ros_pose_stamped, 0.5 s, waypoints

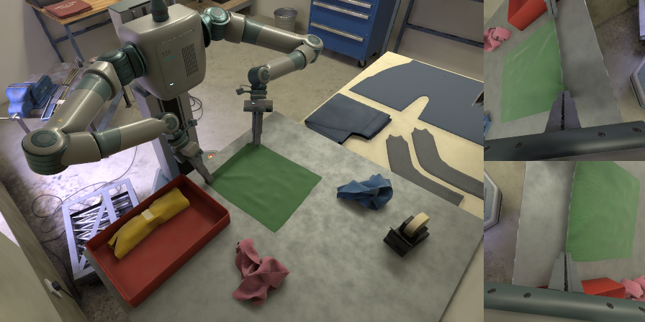R 495 -207 23, 45 18 -88, 89 0 46, 2. L 489 51 24, 40 -50 -77, -89 -1 -46, 2. Base. Camera 1126 -593 887, -51 45 -73, 70 71 -5
right_pose: {position: {x: 0.4946, y: -0.2074, z: 0.0226}, orientation: {x: 0.669, y: 0.701, z: 0.227, w: 0.103}}
right_gripper: {position: 0.0022}
left_pose: {position: {x: 0.4894, y: 0.0515, z: 0.0242}, orientation: {x: 0.624, y: -0.704, z: 0.338, w: 0.015}}
left_gripper: {position: 0.0023}
base: {forward: 0.0000, left: 0.0000, turn_left: 0.000}

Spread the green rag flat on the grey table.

right_pose: {position: {x: 0.4947, y: -0.2095, z: 0.0221}, orientation: {x: 0.669, y: 0.701, z: 0.227, w: 0.101}}
right_gripper: {position: 0.0047}
left_pose: {position: {x: 0.4887, y: 0.0517, z: 0.0237}, orientation: {x: 0.626, y: -0.704, z: 0.335, w: 0.018}}
left_gripper: {position: 0.0173}
base: {forward: 0.0000, left: -0.0001, turn_left: 0.000}
